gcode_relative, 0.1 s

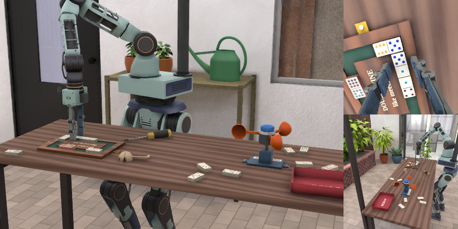R 449 -11 40, 0 0 -100, -96 -27 0, 46. Base. Camera 1741 1423 590, -78 -58 -24, -60 80 0

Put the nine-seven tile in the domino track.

G91 G1 X8.5 Y-2.5 Z10.2 A0.0 B0.0 C0.5 S45.8
